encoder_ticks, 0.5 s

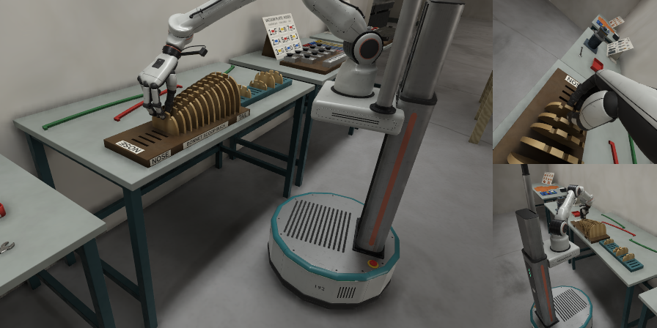R joints -27 49 71 -127 -49 118, 664 434 908, -1 -3 -100, 25 97 -3, 11, tips 21 50 177, 34 82 178, 8 83 178, -14 61 79, -31 59 72. Torso joints 553. Base. Camera 14 1387 1381, 28 -81 -51, -93 -36 6
1738,2604,2858,602,1487,3396,11,21,50,177,34,82,178,8,83,178,-14,61,79,-31,59,72,553,0,0,2048

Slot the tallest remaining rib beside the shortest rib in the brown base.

1738,2559,2837,579,1425,3472,18,22,47,177,34,86,178,8,86,178,-14,57,89,-30,55,84,553,0,0,2048
